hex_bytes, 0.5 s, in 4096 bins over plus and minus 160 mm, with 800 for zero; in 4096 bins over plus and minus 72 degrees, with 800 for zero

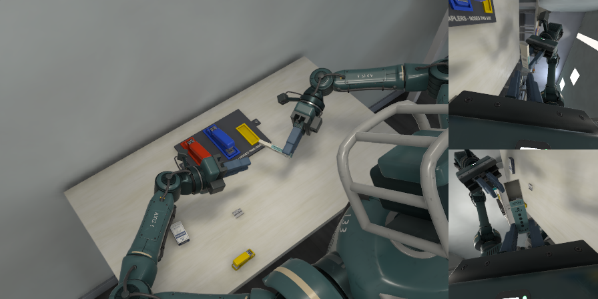R 155 1001 708, -45 40 -79, 22 91 34, 24. L 39 989 661, 87 20 44, 26 -96 -7, 14. Base. Camera 1124, -1 81 58, 100 1 0

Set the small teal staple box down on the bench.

7AD8F681C5DF63670CCA770870F6F29D57549ADDF9800800800
